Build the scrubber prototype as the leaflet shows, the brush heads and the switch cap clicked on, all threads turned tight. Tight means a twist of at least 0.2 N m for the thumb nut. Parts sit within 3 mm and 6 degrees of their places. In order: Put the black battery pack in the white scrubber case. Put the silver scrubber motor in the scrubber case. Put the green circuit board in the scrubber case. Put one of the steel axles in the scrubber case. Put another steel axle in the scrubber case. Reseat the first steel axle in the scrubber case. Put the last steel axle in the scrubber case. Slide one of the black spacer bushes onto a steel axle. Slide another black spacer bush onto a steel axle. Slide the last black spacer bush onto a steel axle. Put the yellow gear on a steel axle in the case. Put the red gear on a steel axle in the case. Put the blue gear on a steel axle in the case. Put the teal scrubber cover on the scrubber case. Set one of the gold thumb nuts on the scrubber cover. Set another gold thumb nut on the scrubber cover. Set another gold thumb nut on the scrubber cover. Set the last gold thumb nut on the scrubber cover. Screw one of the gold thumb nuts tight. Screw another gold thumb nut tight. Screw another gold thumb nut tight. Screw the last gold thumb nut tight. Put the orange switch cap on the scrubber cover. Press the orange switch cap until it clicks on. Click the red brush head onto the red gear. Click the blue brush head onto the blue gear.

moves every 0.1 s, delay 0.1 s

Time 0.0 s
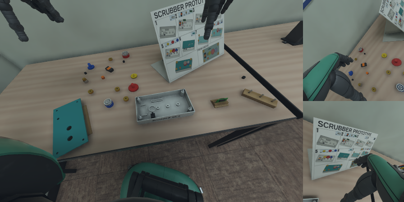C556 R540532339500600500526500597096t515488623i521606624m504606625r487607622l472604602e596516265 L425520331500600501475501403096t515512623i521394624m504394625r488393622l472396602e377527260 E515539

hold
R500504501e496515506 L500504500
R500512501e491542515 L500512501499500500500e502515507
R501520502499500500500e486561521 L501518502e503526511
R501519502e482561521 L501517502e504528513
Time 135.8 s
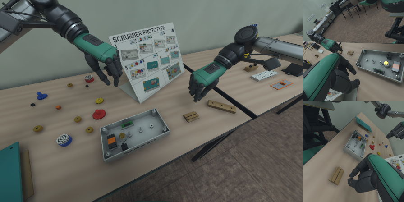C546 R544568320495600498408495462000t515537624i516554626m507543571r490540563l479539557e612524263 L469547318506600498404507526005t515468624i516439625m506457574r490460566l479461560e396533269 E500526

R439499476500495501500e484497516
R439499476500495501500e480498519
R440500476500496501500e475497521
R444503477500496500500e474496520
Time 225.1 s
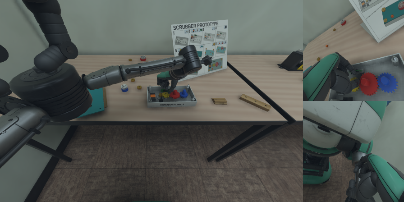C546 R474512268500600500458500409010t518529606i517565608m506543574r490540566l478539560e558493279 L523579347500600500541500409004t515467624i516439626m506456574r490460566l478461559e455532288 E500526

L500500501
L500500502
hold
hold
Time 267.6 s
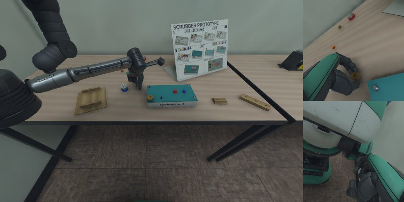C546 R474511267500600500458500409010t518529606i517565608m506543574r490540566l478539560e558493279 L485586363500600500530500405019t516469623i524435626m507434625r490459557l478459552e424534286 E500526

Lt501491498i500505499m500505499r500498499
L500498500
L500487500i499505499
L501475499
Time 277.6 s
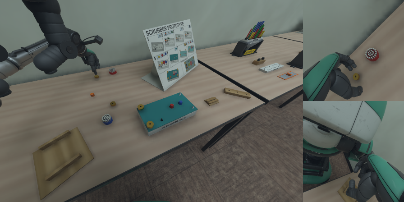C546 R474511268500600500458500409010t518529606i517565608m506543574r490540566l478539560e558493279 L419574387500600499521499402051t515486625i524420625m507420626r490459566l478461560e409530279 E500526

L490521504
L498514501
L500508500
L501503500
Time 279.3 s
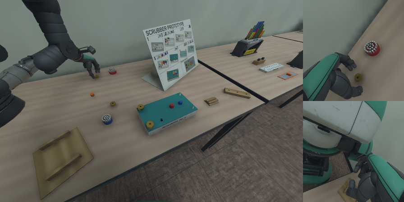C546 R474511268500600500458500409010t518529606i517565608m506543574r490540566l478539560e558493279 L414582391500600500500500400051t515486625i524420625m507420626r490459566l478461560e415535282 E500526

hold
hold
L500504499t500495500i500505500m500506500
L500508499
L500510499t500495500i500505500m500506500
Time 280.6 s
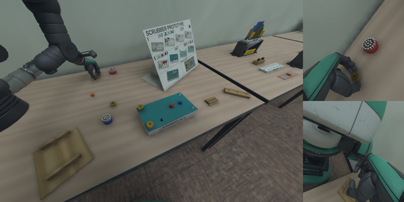C546 R474511268500600500458500409010t518529606i517565608m506543574r490540566l478539560e558493279 L413586391500600500500500400026t515473623i524431625m506432624r490460563l479461557e416537282 E500526

L500499499t500500501i500503500m500503501r500500503
L500498499t500499501i500504500m500504501l500500502
Lt500496500i500505500m500505500
Lt500496500i500504500m500505500
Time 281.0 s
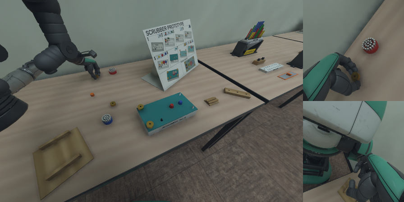C546 R474511268500600500458500409010t518529606i517565608m506543574r490540566l478539560e558493279 L413586390500600500500500400022t515472624i524435625m506435626r490460566l478461560e416537282 E500526

Lt500501500i500499500m500506500
L500499500t500496499i500501499m500502499
Lt501491498i499504499m500502498r500500498l501500498
Lt500489497r500500497
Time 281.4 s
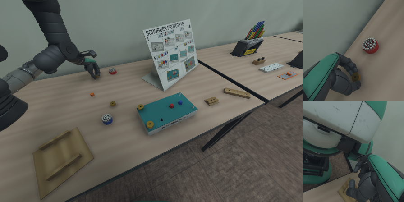C546 R474511268500600500458500409010t518529606i517565608m506543574r490540566l478539560e558493279 L413586390500600500500500400020t515472625i524436625m506438626r490460566l478461560e416537282 E500526

Lt500493498r500500497l501500497
Lt500493498m500504498r500500497
Lr500500497l501500497
Lr500500497
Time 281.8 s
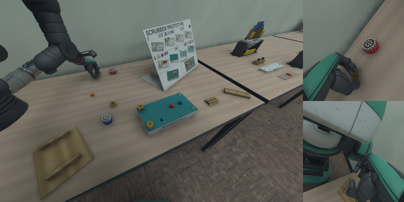C546 R474511268500600500458500409010t518529606i517565608m506543574r490540566l478539560e558493279 L413586391500600500500500400018t515470624i523436625m507437625r490460562l479461556e416537282 E500526

L501490499t501492498i500504499r500500497l500500498
L503474498r500499497l500500498e494486500
L514462494i499505499l500499498
L532460486t501491498r500499498
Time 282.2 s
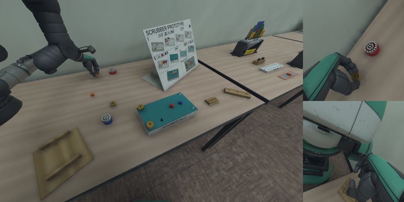C546 R474511268500600500458500409010t518529606i517565608m506543574r490540566l478539560e558493279 L414579390500600500500500400018t515470624i524436625m507437625r491460558l479461553e415534282 E500526

L548470479l500499499
L558483476t501489497i499505498m499505498r499499499l500499499
L562495474i499506498e492496495
L564499473r499499499l500499499
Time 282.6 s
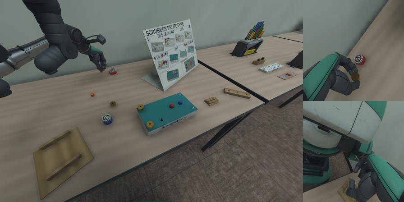C546 R474512268500600500458500409010t518529606i517565608m506543574r490540566l478539560e558493279 L435569382500600501500501400018t515470624i523436625m506437625r490459557l479459552e406530278 E500526

L563498473r500499499
L564498473
L563498473e515496510
L563498473e519494511
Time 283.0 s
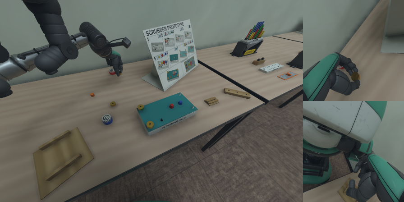C546 R474512268500600500458500409010t518529606i517565608m506543574r490540566l478539560e558493279 L461568370500600501500501400018t515470624i523436625m506438625r490458556l478458551e407530278 E500526

L563498473499500500500e523495512
L563497473e528496513
L562498474e532497514
L563497474499501500500e536496513
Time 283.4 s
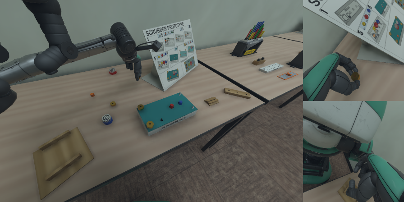C546 R474512268500600500458500409010t518529606i517565608m506543574r490540566l478539560e558493279 L488568359500600501500501400018t515470624i523436625m506438625r490458556l478458551e417528283 E500526

L563499474e540497512
L563497474e543496510
L561498474e545497507
L560498474e546497504
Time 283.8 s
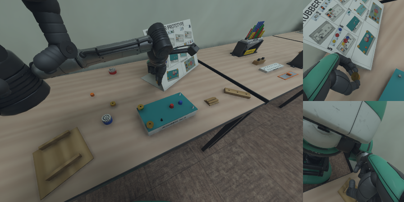C546 R474511268500600500458500409010t518529606i517565608m506543574r490540566l478539560e558493279 L514567348500600500499500400018t515470624i523436625m506438625r490458556l478458551e433526288 E500526

L553497477e543496501
L541499482m500504499r500499500
L525498490
L510499496
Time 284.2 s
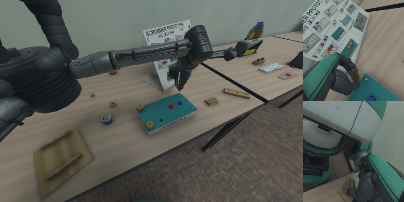C546 R474512268500600500458500409010t518529606i517565608m506543574r490540566l478539560e558493279 L534567339500600500499500400018t515470624i523436625m506437625r490457556l478458551e451525289 E500526

hold
hold
L500507499
L501513498
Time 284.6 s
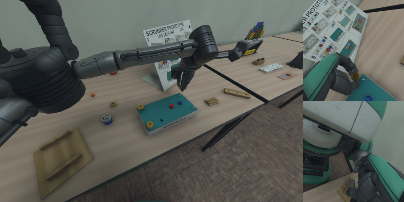C546 R474512268500600500458500409010t518529606i517565608m506543574r490540566l478539560e558493279 L536567339500600500499500400018t515470624i523436625m506437625r490457556l478458551e453525288 E500526

L501514499
L500509499
L500506499
L500504500
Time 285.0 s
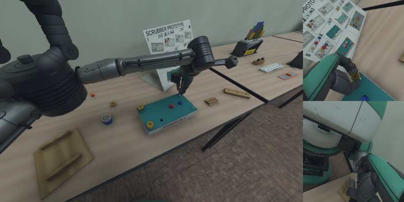C546 R474512268500600500458500409010t518529606i517565608m506543574r490540566l478539560e558493279 L536572338500600500499500400018t515470624i523436625m506437625r490457556l478458551e453528289 E500526

L500502500
hold
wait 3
L500500500
L500501500
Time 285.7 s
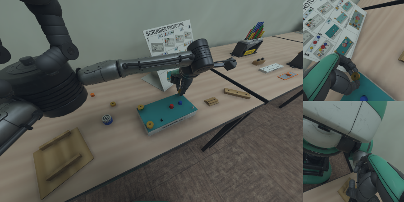C546 R474512268500600500458500409010t518529606i517565608m506543574r490540566l478539560e558493279 L536573339500600500499500400018t515470624i523436625m506437625r490457556l478458551e453528289 E500526

L500502500
L500502499
L500502499
L500502500
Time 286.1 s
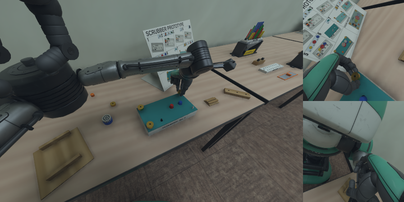C546 R474512268500600500458500409010t518529606i517565608m506543574r490540566l478539560e558493279 L536574338500600500499500400018t515470624i523436625m506437625r490457556l478458551e453529289 E500526

L500503500
L500503499t500490498i499507498
L500503499
hold
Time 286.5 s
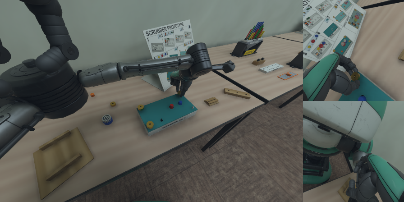C546 R474512268500600500458500409010t518529606i517565608m506543574r490540566l478539560e558493279 L536575338500600500499500400018t514470624i523437625m506437625r490457556l478458551e453529289 E500526

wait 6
Rt500500501i500501502m500500501
Rt500493509i499509511m499501512
Rt501479517i501523517m498511532
Rt500468516i505534513m499539546
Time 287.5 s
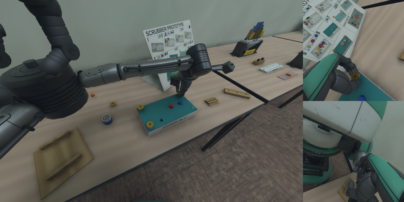C546 R474512268500600500458500409018t518525613i517572617m506543582r490540566l478539560e558493279 L536575339500600500499500400018t514470624i523437625m506437625r490457556l478458551e453530289 E500526

Rt498468507i505526505m501559536
Rt497481499i505512499m502545517
Rt498491498i503505499m501527502
Lt502490497
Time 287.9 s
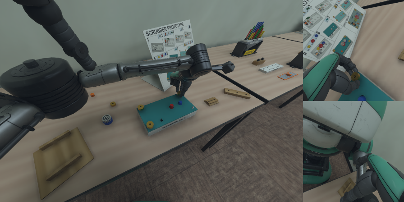C546 R474512268500600500458500409095t516490624i522601626m506599626r490540566l478539560e558493279 L536575339500600500499500400018t514470624i523437625m506437625r490457556l478458551e453530289 E500526

Rm500505499
Rt499508501i500496500m500494499 Lt501495499i500503499m500502500
Rt500514501i500490500m500488499 Lt499500500i500501500m500501500
Rt500515501i500491500m500488500 Lt500501500i500499500m500499500
